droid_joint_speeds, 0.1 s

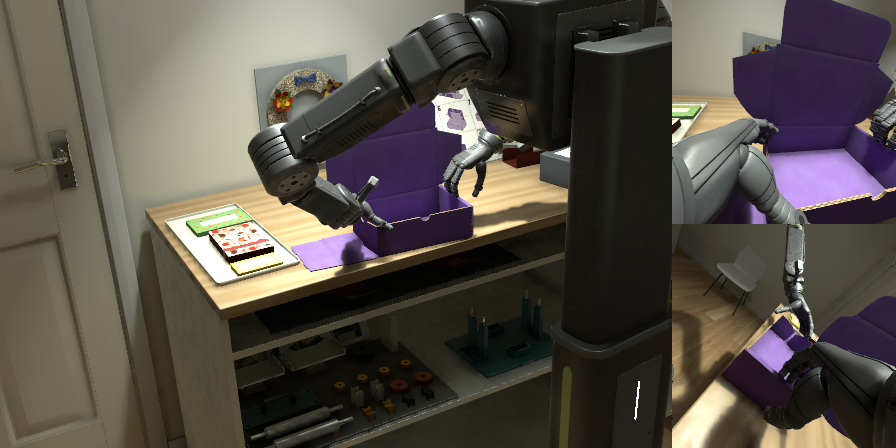R joints 50 53 -88 99 103 -28 -58, 425 -127 920, 5 16 -99, 20 96 17, 38, tips 13 14 105, 18 64 105, 3 64 102, -10 65 102, -23 67 92. L joints 43 52 -93 96 100 10 15, 451 101 916, -1 -77 -64, -99 9 -9, 81, tips 12 24 96, 18 -102 97, 1 -104 97, -10 -102 95, -24 -99 77. Torso joints 881. Base. Camera -881 991 1597, 79 -47 -40, -53 -84 -7

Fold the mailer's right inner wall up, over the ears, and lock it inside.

[0.00, 0.00, 0.00, 0.00, 0.00, 0.00, 0.01, 0.51, 0.000, 0.000, 0.000, 0.000, 0.000, 0.000, 0.001, 0.001, 0.016, 0.000, 0.000, 0.000, 0.000, 0.000, 0.000, 0.45, 0.20, -0.38, 0.37, 0.75, 0.11, -0.53, 0.00, 0.000, 0.000, 0.000, 0.000, 0.000, 0.000, 0.014, 0.017, 0.005, 0.000, 0.000, 0.000, 0.000, 0.000, 0.000, -0.001, 0.000, 0.000, 0.00]
